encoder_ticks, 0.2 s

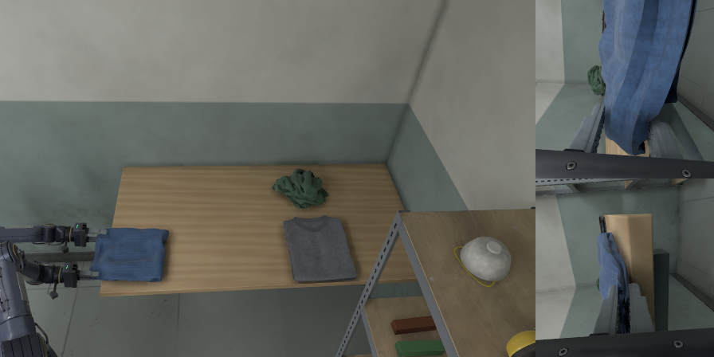R joints -53 96 -20 78 -65 82 66, 485 -55 11, 52 -84 -15, -8 13 -99, 9. L joints 41 92 54 71 26 25 -41, 658 45 17, 52 -84 -15, -8 13 -99, 42. Torso joints 518. Base. Camera -201 -998 1603, 67 25 -70, 41 -91 8
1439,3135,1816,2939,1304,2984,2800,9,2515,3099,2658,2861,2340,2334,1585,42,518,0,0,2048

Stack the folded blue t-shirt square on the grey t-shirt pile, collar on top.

1439,3136,1816,2938,1304,2985,2800,4,2515,3105,2657,2854,2339,2338,1584,10,518,0,0,2048
